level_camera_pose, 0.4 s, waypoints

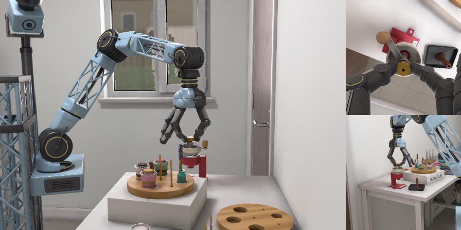R 60 245 1223, 1 100 1, -97 2 -24, 20, tips 0 -23 175, 30 105 172, 0 21 178, -30 95 176. Camera 417, 0 14 99, 100 1 0
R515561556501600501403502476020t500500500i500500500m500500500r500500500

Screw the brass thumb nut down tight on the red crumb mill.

R515561555501600500400501503023t500497500i500501500
